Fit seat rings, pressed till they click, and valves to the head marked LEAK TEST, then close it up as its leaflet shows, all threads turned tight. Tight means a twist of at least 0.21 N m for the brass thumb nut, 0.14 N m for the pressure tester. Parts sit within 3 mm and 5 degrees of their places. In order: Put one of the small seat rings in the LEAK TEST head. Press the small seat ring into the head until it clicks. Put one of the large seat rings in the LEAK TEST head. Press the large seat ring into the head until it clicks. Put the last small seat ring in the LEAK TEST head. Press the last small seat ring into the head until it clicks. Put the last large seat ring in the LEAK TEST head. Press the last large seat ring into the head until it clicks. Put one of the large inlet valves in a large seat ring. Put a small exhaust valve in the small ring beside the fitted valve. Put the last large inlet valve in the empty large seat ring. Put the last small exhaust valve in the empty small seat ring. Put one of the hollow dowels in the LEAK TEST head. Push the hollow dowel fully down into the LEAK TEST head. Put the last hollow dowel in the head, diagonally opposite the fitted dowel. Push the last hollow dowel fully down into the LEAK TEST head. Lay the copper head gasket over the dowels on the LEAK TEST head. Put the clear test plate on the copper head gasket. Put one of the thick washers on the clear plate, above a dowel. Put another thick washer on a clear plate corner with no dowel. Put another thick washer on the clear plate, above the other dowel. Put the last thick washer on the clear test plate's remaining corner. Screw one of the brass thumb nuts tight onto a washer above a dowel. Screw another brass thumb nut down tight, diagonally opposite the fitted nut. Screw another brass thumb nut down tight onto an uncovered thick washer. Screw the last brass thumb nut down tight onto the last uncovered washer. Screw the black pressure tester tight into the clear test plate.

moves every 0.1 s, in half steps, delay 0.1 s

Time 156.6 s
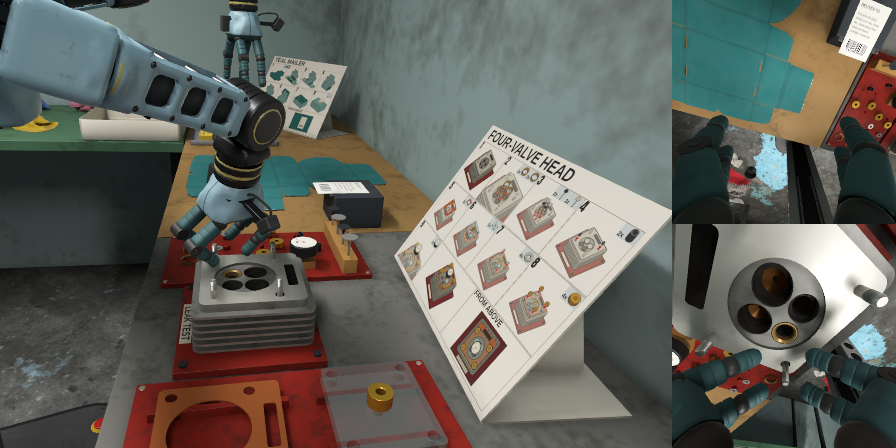C522 R462575406479596520432500427035t519474610i519526610m481524609r481476609e434501334 L451530527500600500548500412112t519566631i519434631m481434631r481566631e379487551

R417480604496458496500i500499499
R410512617497454494500
R408538618497452494500
R414560610497456494500
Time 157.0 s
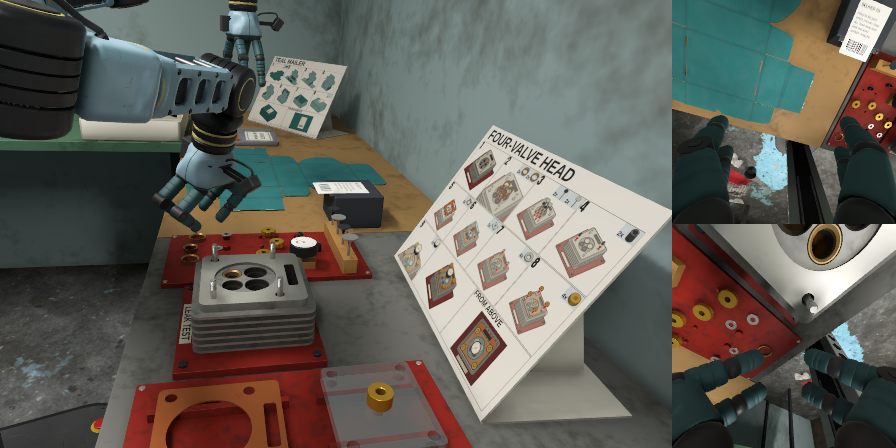C522 R448575424477597512453500412034t519475609i519525609m481525609r481475609e444514344 L451530527500600500548500412112t519566631i519434631m481434631r481566631e379487551

R424578595499460493500e546598597
R440584571500470494500e527576580
R461578546502482496500
R478556521501492499500
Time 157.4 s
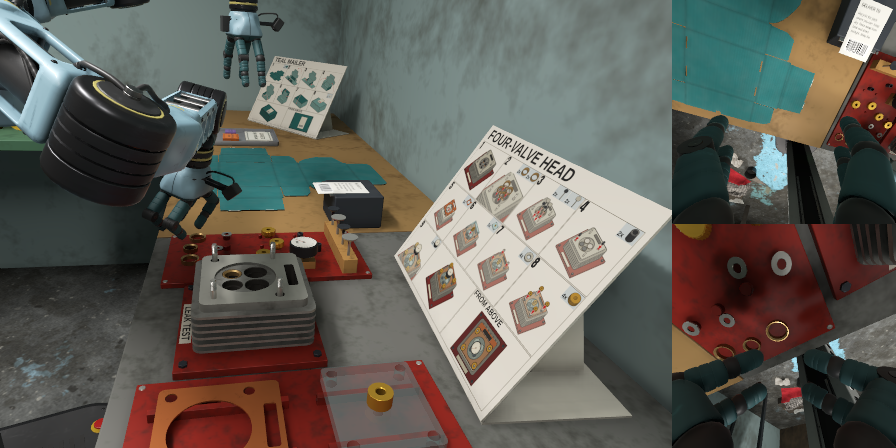C522 R438589438479598506471499404034t519475609i519525609m481525609r481475609e450529358 L451530527500600500548500412112t519566631i519434631m481434631r481566631e379487551

R490530507
hold
R499502499
hold
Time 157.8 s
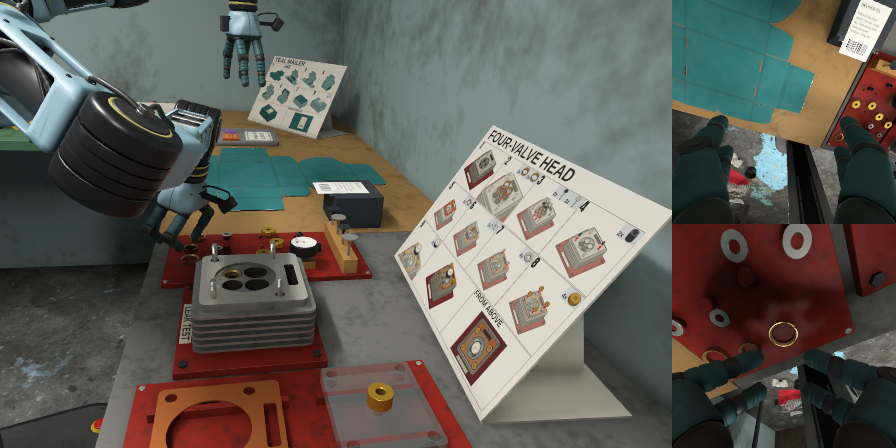C522 R437593439479597506472500404034t519475609i519525609m481525609r481475609e450531359 L450530527500600500548500412112t519566631i519434631m481434631r481566631e379487551

hold
hold
hold
R500500500
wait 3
R501512499
R501524499
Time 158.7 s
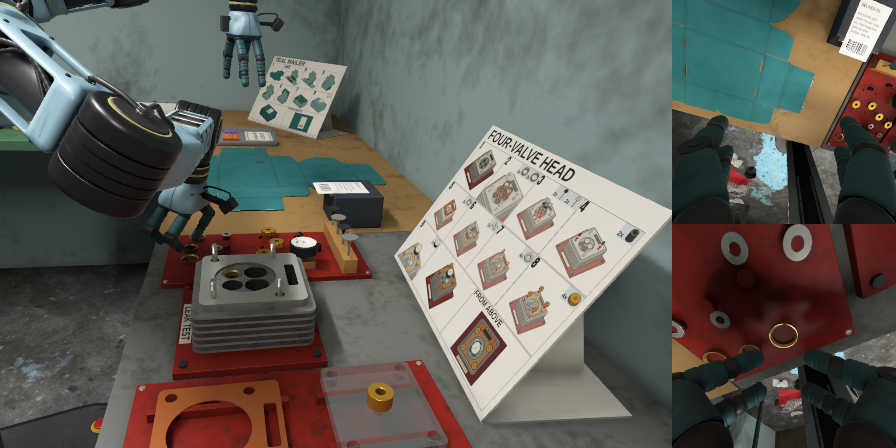C522 R437593439479597506472500404034t519475609i519525609m481525609r481475609e450531359 L451530527500600500548500412112t519566631i519434631m481434631r481566631e379487551

R501532499
R501530499
R499522499
R499516499
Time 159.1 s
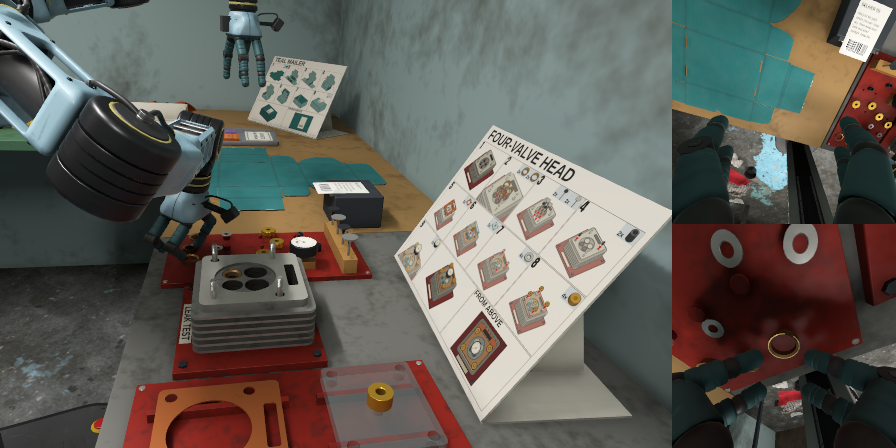C522 R438598439478597506472500404034t519475609i519525609m481525609r481475609e449533360 L451530527500600500548500412112t519566631i519434631m481434631r481566631e379487551

hold
hold
hold
hold
Rt500512500i500488500m500488500r500512500
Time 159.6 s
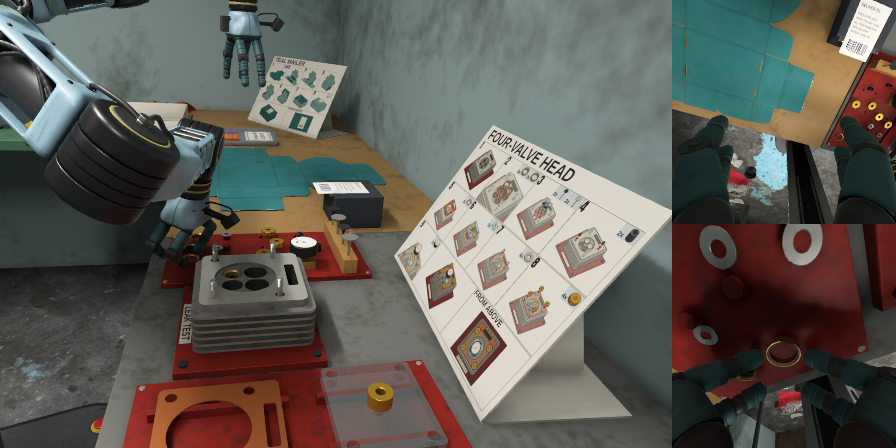C522 R437599439479597506472500404034t519475609i519525609m481525609r481475609e449533360 L451530527500600500548500412112t519566631i519434631m481434631r481566631e379487551

hold
Rt500511500i500489500m500489500r500511500
Rt500499498i500499498m500501498r500499498
Rt500504497i500493496m500497497r500503497
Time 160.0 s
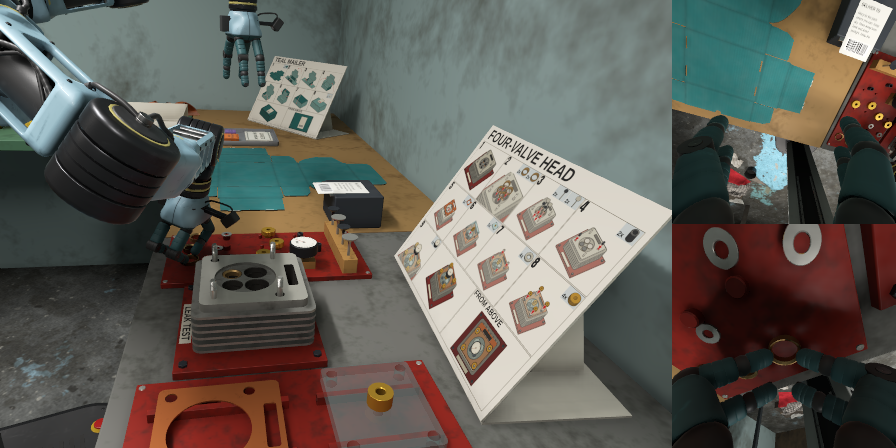C522 R438599439479598506472500404019t519483610i519518610m481514609r481486609e449533360 L450530527500600500548500412112t519566631i519434631m481434631r481566631e379487551

Rt500504496i500493495m500497496r500503496
Ri500493496m500495497r500505497
Rt500505497i500492496m500496498r500504498
hold
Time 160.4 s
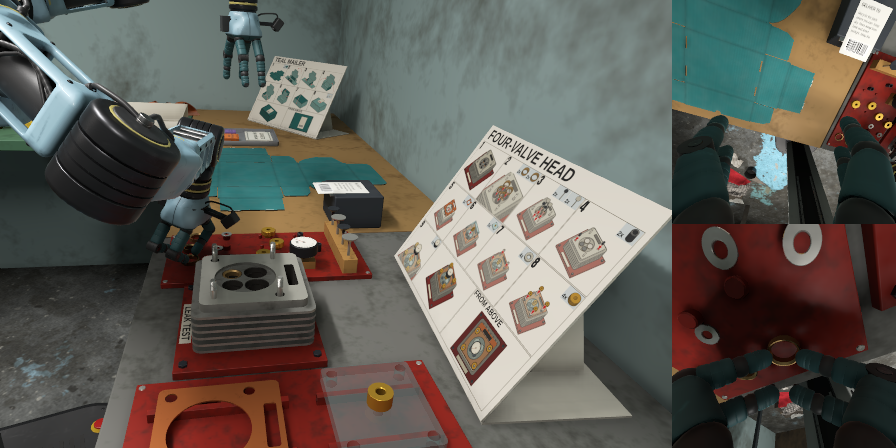C522 R437599439479598506472500404019t519483609i519518609m481511605r481490605e449533360 L450530527500600500548500412112t519566631i519434631m481434631r481566631e379487551

hold
R499484499500498500500
R503464494500494500500
R516438479500478500500t500505498i500493497m500501501r500499501
R532422458500460500500t500503499i500495498m500503502r500497502
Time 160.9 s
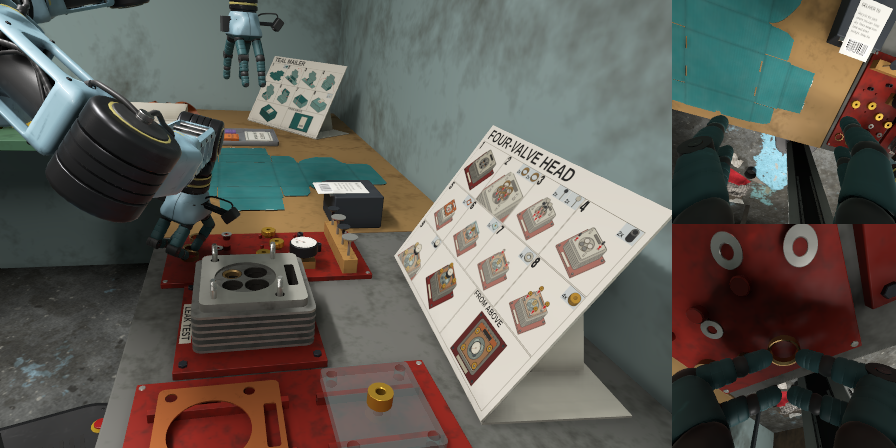C522 R438594438479598505476500403019t519483609i519518609m481510605r481490605e450531359 L451530527500600500548500412112t519566631i519434631m481434631r481566631e379487551

R551414432500434500500t500504499i500494497m500502502r500498502
R568414412499416499500t500504498i500493496m500501501r500499501
R583422396499400499500m500499499r500501499
R590432389499392499500t500505497i500492495
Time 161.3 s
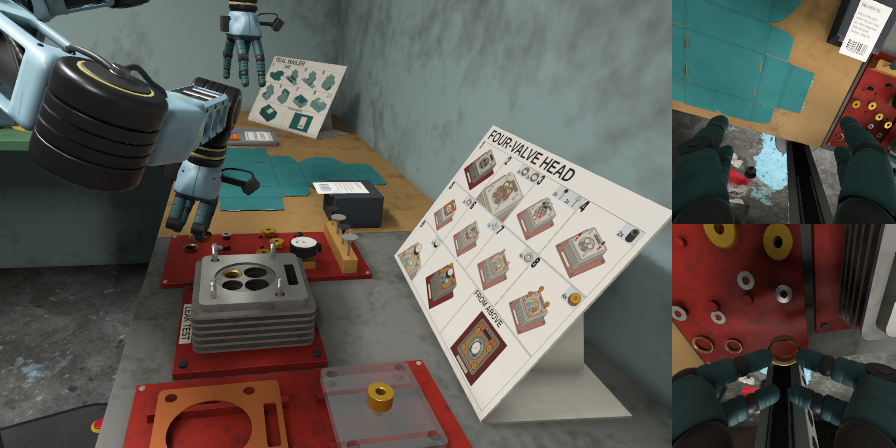C522 R449580424479598496520500402019t519483609i519518610m481512607r481488607e449520351 L451530527500600500548500412112t519566631i519434631m481434631r481566631e379487551

R597446385499388501500m500498499r500502499
R600460385499386501500t500506497i500491495m500498499r500502499
R597486393497394500500
R587510409499406499500
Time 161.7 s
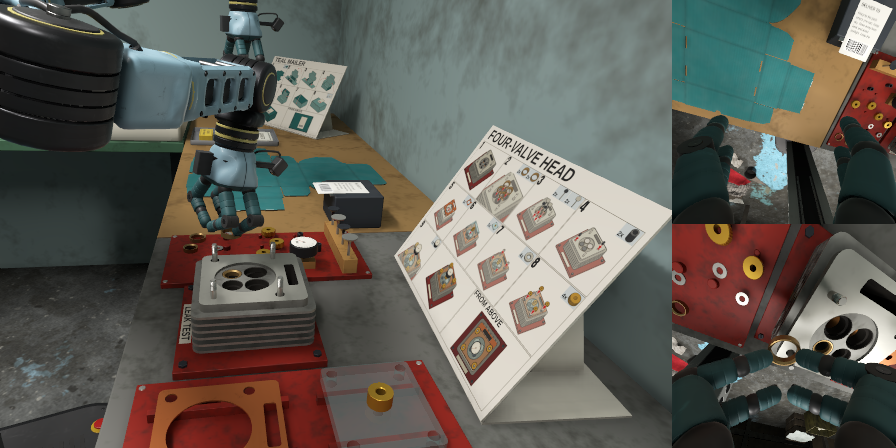C522 R466573405485598485575501434018t519483609i519518610m481510606r481490606e444511343 L451530527500600500548500412112t519566631i519434631m481434631r481566631e379487551

R562534435499434499500
R538544461499460499500
R515536483499482499500
R503518494
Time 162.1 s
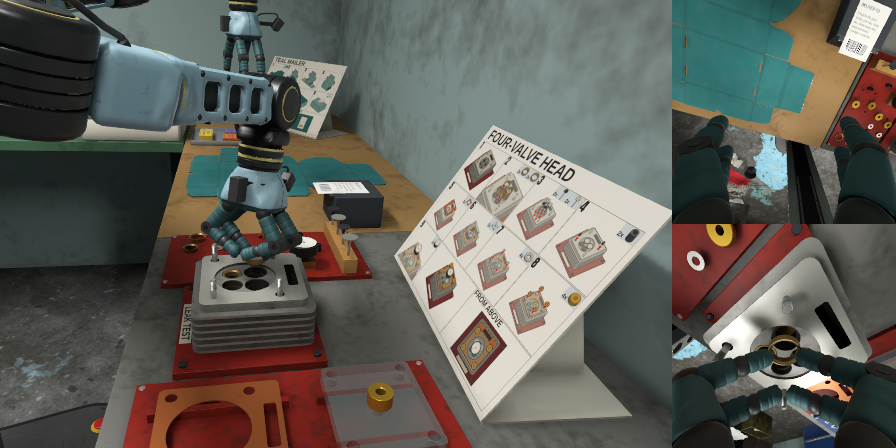C522 R475579396491598481591501459018t519483609i519518610m481510605r481491605e443510341 L451530527500600500548500412112t519566631i519434631m481434631r481566631e379487551

Rt500505497i500492495m500501501r500499501
Rt500503498i500494496m500503502r500497502
Ri500495497
Ri500494497
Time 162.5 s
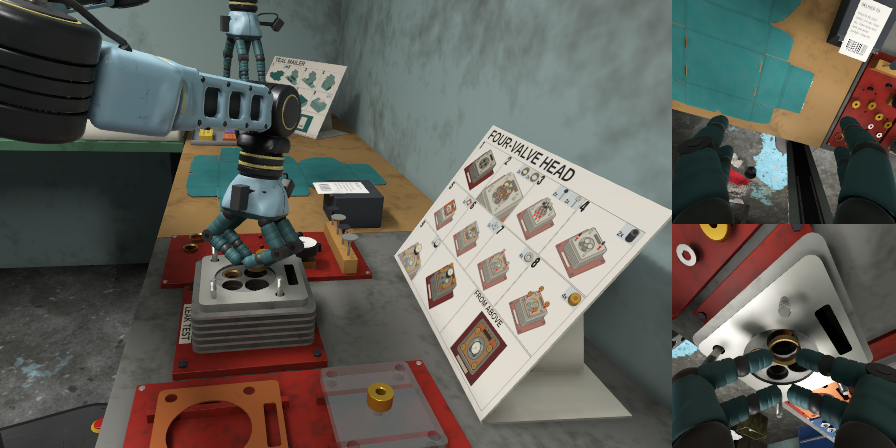C522 R475580396491598481592500460019t519483609i519518610m481512607r481488607e443510341 L451530527500600500548500412112t519566631i519434631m481434631r481566631e379487551

hold
R497500500
R496504501
R494508503
R496512501
R496512501
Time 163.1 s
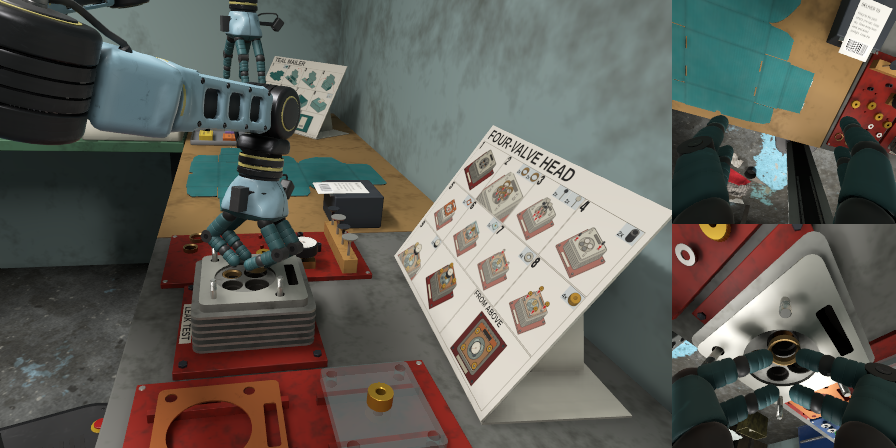C522 R475581396491598481592500460019t519483609i519518610m481513607r481488607e443511341 L451530527500600500548500412112t519566631i519434631m481434631r481566631e379487551

R497510500
R497506500
hold
R499502501
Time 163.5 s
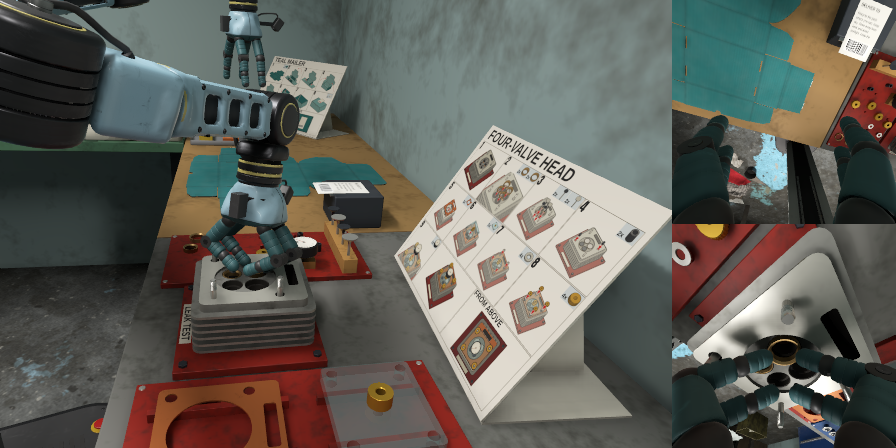C522 R475583396491598481592500460019t519483609i519518610m481513607r481488607e443511342 L451530527500600500548500412112t519566631i519434631m481434631r481566631e379487551

hold
hold
hold
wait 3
R497498503
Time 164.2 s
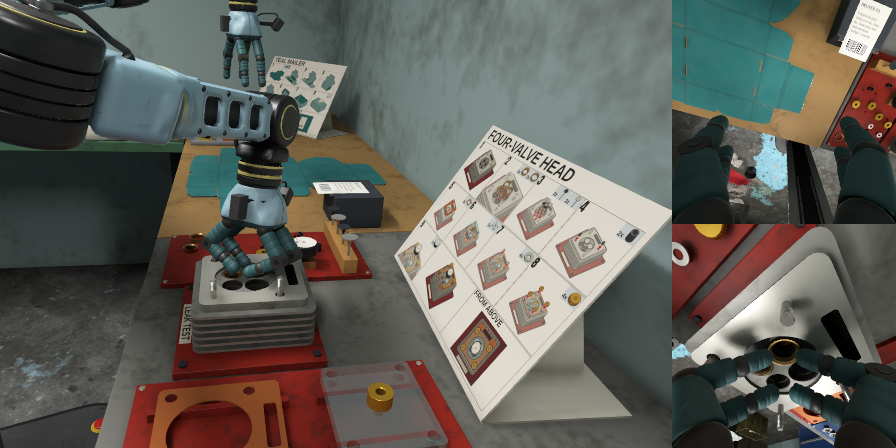C522 R475583396491598481592500460019t519483609i519518610m481513607r481488607e443511342 L451530527500600500548500412112t519566631i519434631m481434631r481566631e379487551

hold
hold
Rt500501499i500497498
Rt500500501i500500499
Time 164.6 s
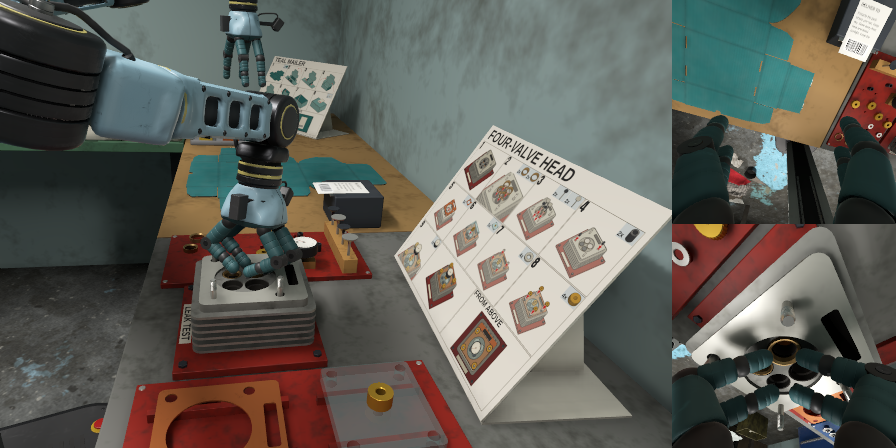C522 R475583396491598481592500460019t519483609i519518610m481513607r481488607e443511342 L451530527500600500548500412112t519566631i519434631m481434631r481566631e379487551

Rt500498500i500502500m500502500r500498500
Rt500495500i500505500m500505500r500495500
R497498500m500506500r500494500
Rt500498500i500502500m500506501r500494501
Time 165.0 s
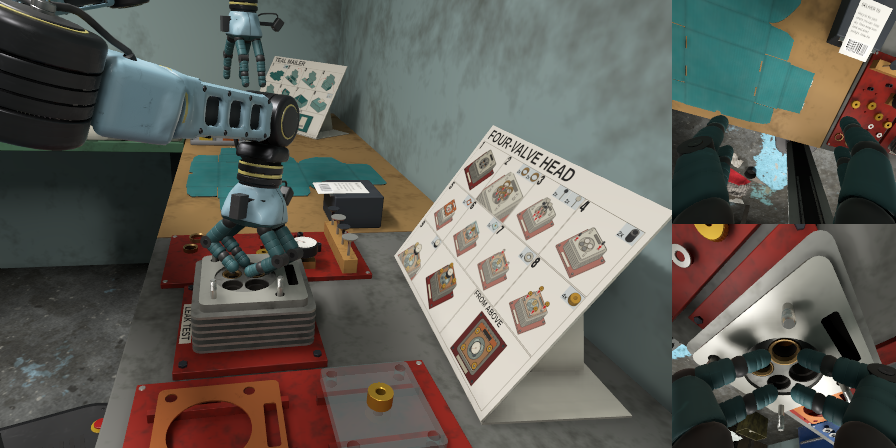C522 R475583397491598481592500460026t519479609i519521610m481516607r481484607e443512342 L451530527500600500548500412112t519566631i519434631m481434631r481566631e379487551

Rr500495501
Ri500499499m500503501
Rm500502501r500498501
hold
R497498500
R497496500
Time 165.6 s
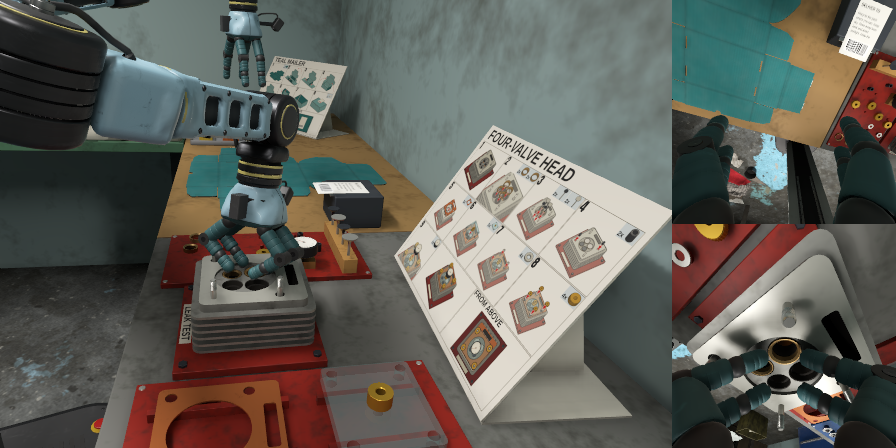C522 R475583397491598481592500460026t519479610i519521609m481521609r481480609e443511342 L451530527500600500548500412112t519566631i519434631m481434631r481566631e379487551

R497494500
R497490500
hold
hold
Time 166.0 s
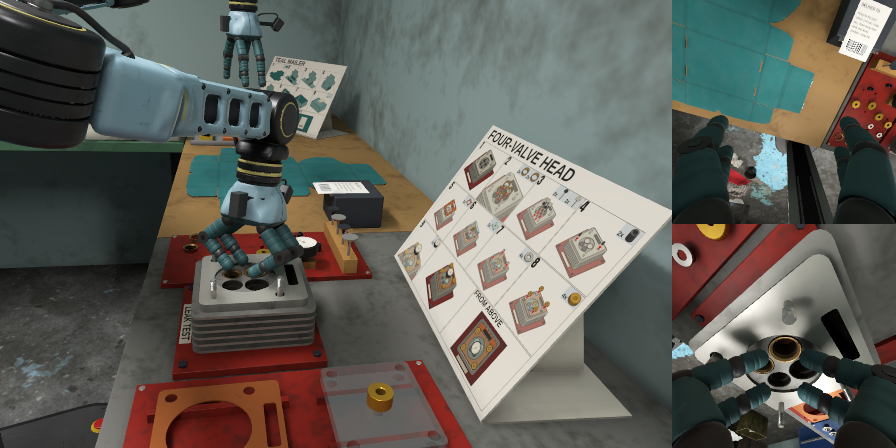C522 R474582396491598481592500460026t519479610i519521609m481521609r481479609e443511342 L451530527500600500548500412112t519566631i519434631m481434631r481566631e379487551

hold
R499498501
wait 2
R499498499t500505499i500495500m500495500r500505500
R497498497
Rt500505499i500495500
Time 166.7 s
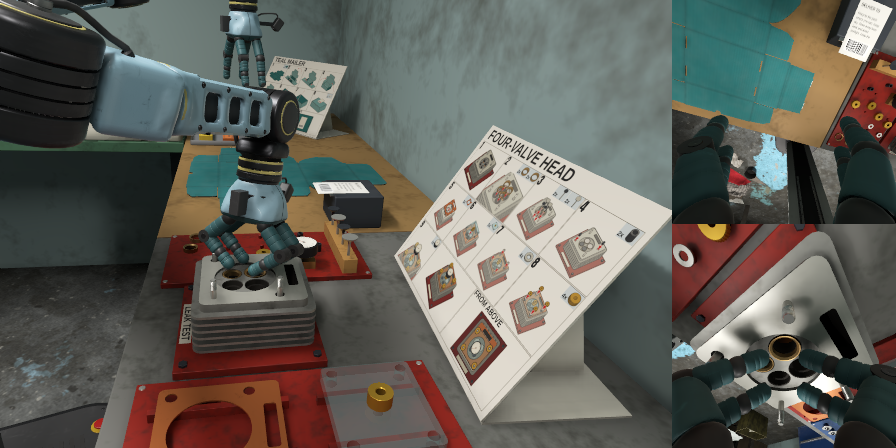C522 R475582396491598481592500460019t519482609i519518609m481518609r481482609e443511341 L451530527500600500548500412112t519566631i519434631m481434631r481566631e379487551

Rt500501500i500499500m500499500r500501500
R497500500t500505497i500493496m500493496r500507496
R497502500t500501500i500499500m500499500r500501500
R497506500t500505497i500491495m500492495r500508495
R497510500t500499502i500501502m500501502r500499502
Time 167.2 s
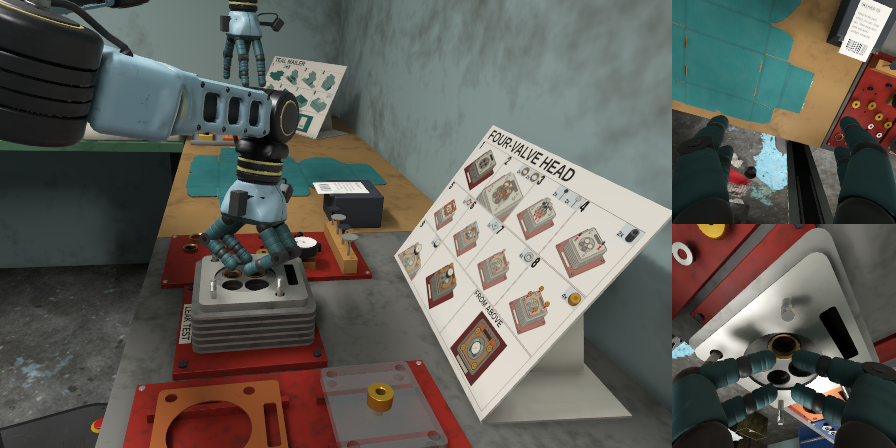C522 R474582396491598481592500460011t519486608i519514607m481513607r481487607e443511341 L451530527500600500548500412112t519566631i519434631m481434631r481566631e379487551

R497512500t500503498i500494497m500495497r500506497
R497514500t500498502i500503503m500503503r500497503
R497516500
R497516500
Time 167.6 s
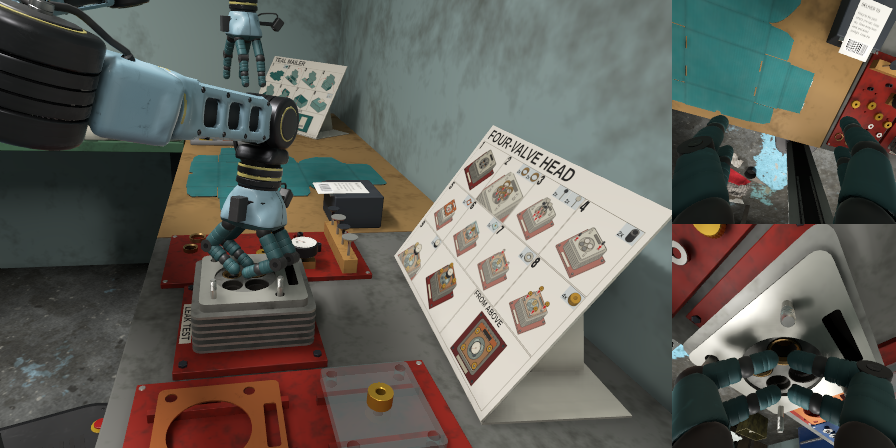C522 R474584396491598481592500460006t519488607i519510607m481511607r481489607e443512342 L451530527500600500548500412112t519566631i519434631m481434631r481566631e379487551

R497520500t500497503i500504503
R499524499i500505504
R499524499t500496505
R500524497t500495506i500507505
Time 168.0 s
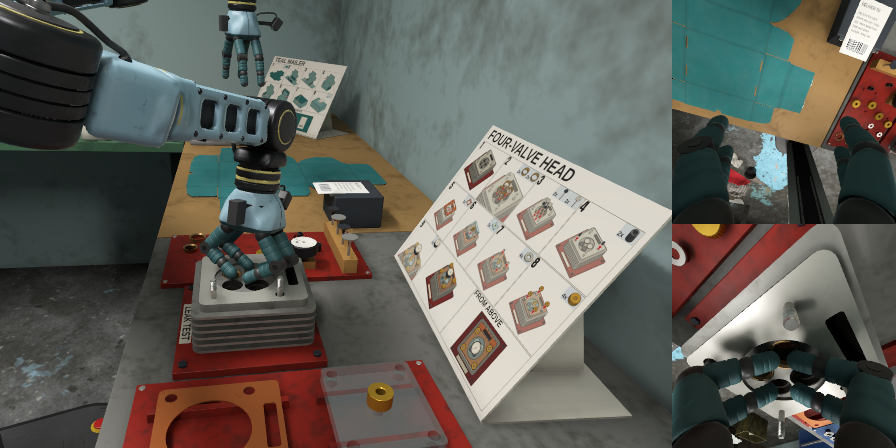C522 R474585396492598482592500460005t518489605i519511606m481514609r481486609e443512341 L450530527500600500548500412112t519566631i519434631m481434631r481566631e379487550

R500524497t500493507i500507505
R500524497496500501500i500507505
Rt501491508
Rt501490509i500508506
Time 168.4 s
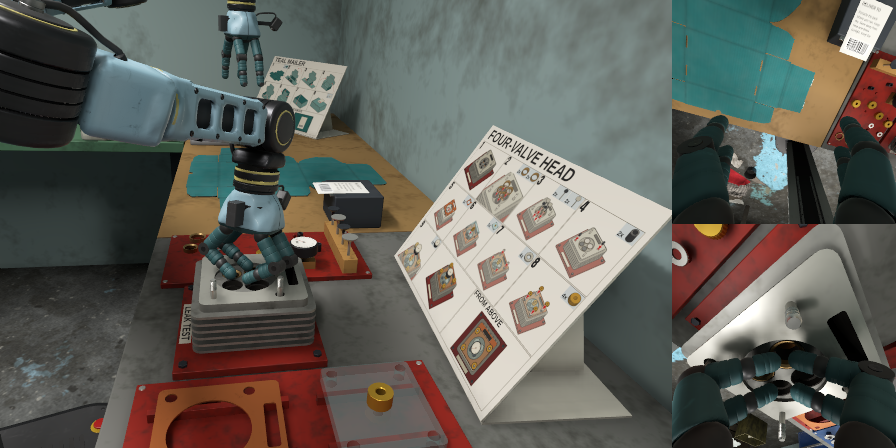C522 R474585396493598483592500460005t517490605i519512607m481514609r481486609e442511341 L450530527500600500548500412112t519566631i519434631m481434631r481566631e379487550

Rt501489509
R500520497t499481509i500515506m500506500r500494500
R500506497t500476509i500520505m500508500r500492500
R499488499t500473509i500522506
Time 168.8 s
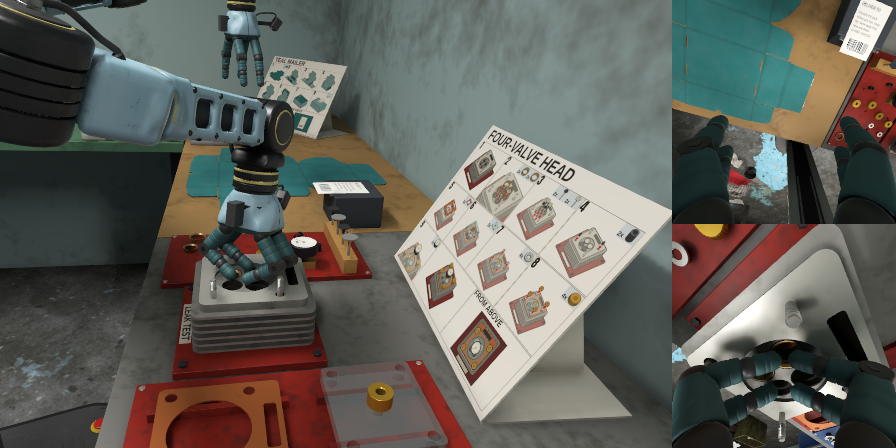C522 R474585396493598483592500460006t520489605i519512607m481516609r481484609e442511341 L450530527500600500548500412112t519566631i519434631m481434631r481566631e379487550

R490468507494504503500t498473508i500523506
R478452518494514503500t500477506i500518505 L497498500
R455446546496540501500t500492502i500502500m500498499r500502499
R433454578497566500500t500512493i500483489m500487492r500513492
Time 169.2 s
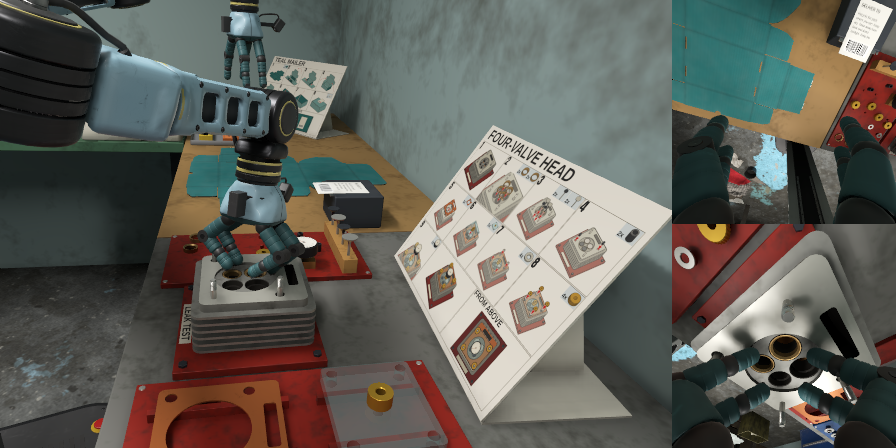C522 R473579398491598482590500456043t518469615i519529613m481522609r481479609e443511341 L451530527499600500548500413112t519566631i519434631m481434631r481566631e379487551

R413474606499590501500t500522485i500472478m500478483r500521483e537530545
R404494622500602500500t500507495i500497498m500503501r500497501e541540555
R400510629500608500500t500499500i500505503m500509505r500491505
R399522632501610501500i500512507m500515508r500486508
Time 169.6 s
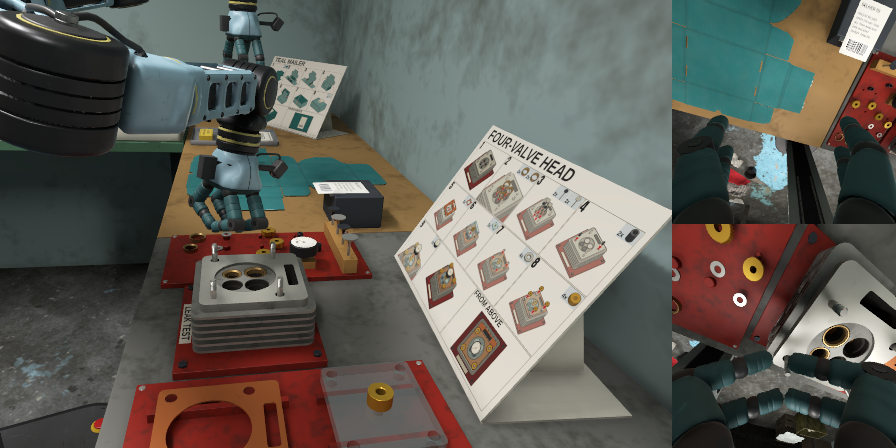C522 R459575415483598488556499417013t519483607i519512603m481510603r481490603e449517350 L451530527500600500548500412112t519566631i519434631m481434631r481566631e379487551

R402534632501610501500i500507504
R408544630501606501500
R417556618501598501500
R430564603503584500500
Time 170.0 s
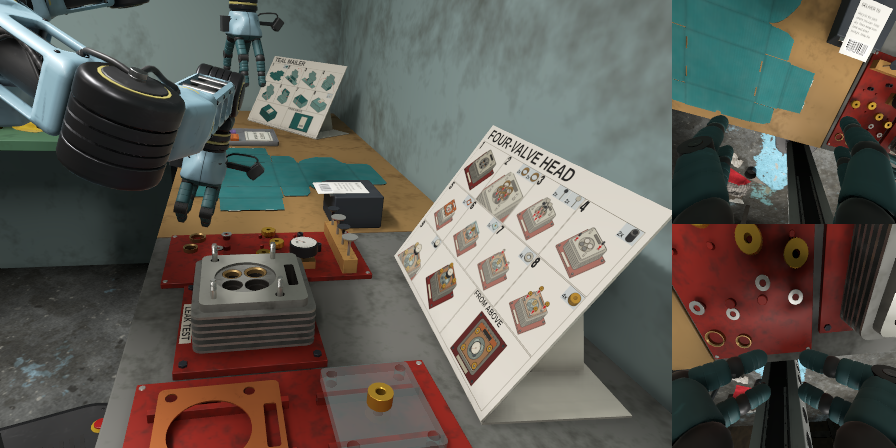C522 R443581438480598500497499400027t519478609i519521609m481522609r481479609e453528363 L450530527500600500548500412112t519566631i519434631m481434631r481566631e379487551

R449564574503562500500
R466558546503540500500
R484538521
R493520507
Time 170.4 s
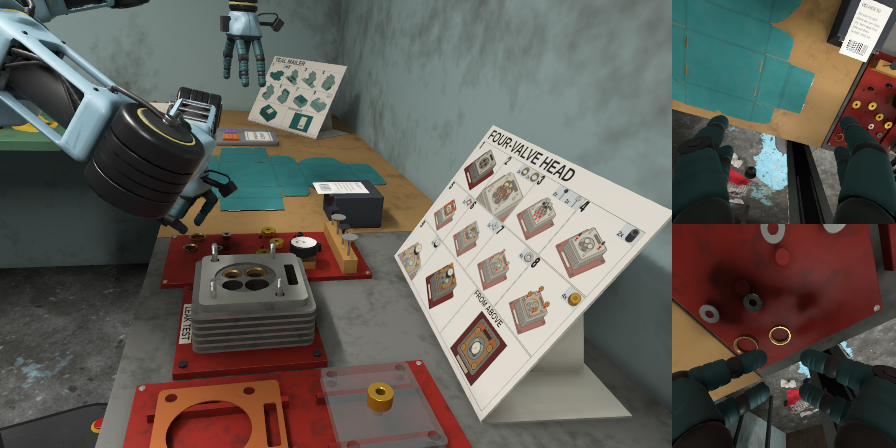C522 R435592450480598507462499407027t519478609i519522609m481522609r481478609e452537370 L450530527500600500548500412112t519566631i519434631m481434631r481566631e379487551

R497506500501502499500
hold
hold
R500512500
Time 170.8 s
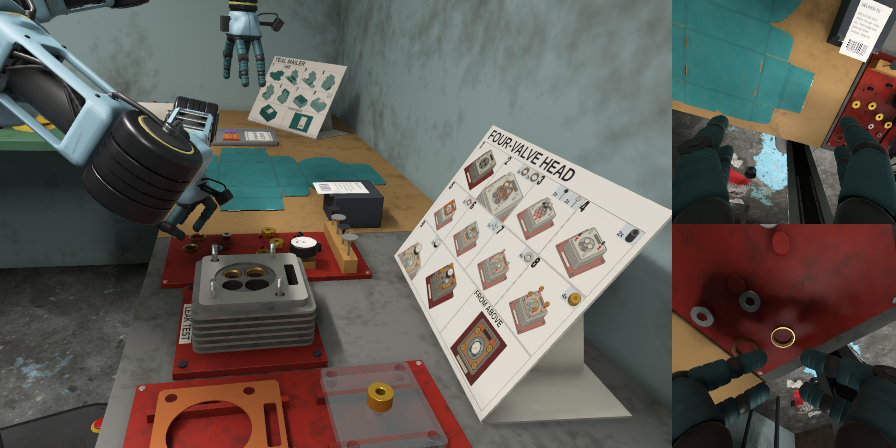C522 R434593450481598508460500408027t519478609i519522609m481522609r481478609e452537370 L450530527500600500548500412112t519566631i519434631m481434631r481566631e379487551

R501524501
R503530500
R500528500
R499520499
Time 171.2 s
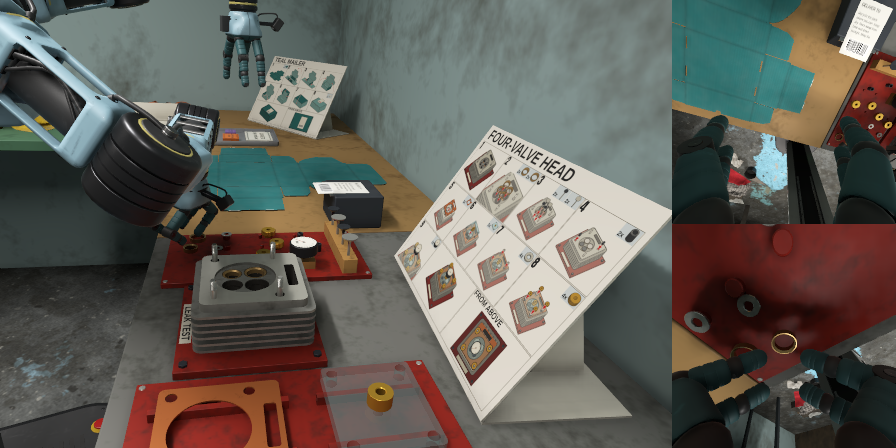C522 R435597451481598508460500408027t519478609i519522609m481522609r481478609e451538370 L450530527500600500548500412112t519566631i519434631m481434631r481566631e379487551

R499514499
R499508499
hold
hold
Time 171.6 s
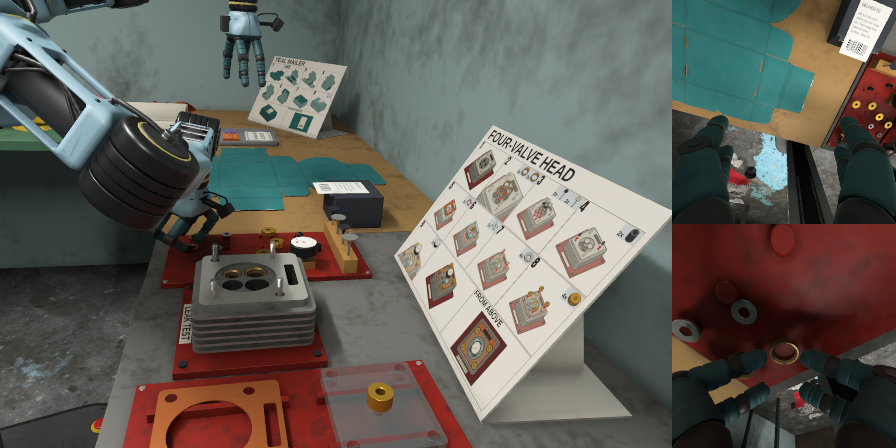C522 R435599451481598508460500408027t519478609i519522609m481522609r481478609e451539370 L450530527500600500548500412112t519566631i519434631m481434631r481566631e379487551

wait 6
Rt500505500i500495500m500495500r500505500
hold
Ri500495500r500505500
Rt500505500i500495500m500495500r500505500
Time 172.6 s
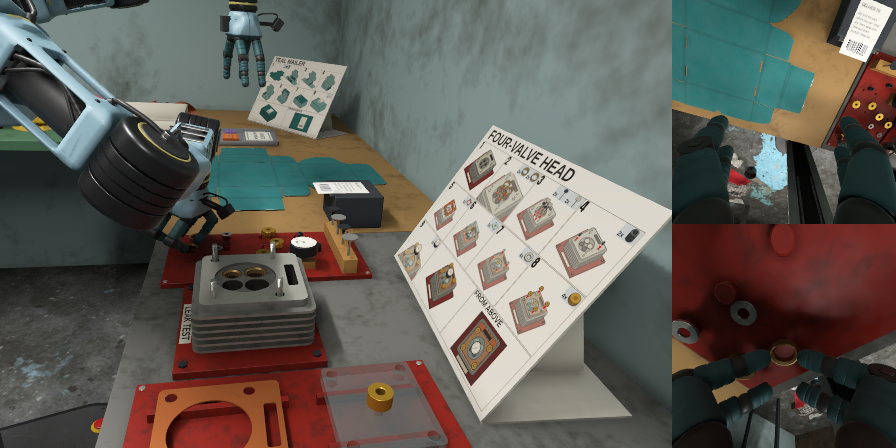C522 R435599451481598508460500408019t519483609i519518609m481518609r481483609e451539370 L450530527500600500548500412112t519566631i519434631m481434631r481566631e379487551

Rt500500501i500499500m500495500r500505500
R499500499t500499500i500501500m500495500r500505500
Rm500495500r500505500
Rt500501500i500499500m500499500r500500499
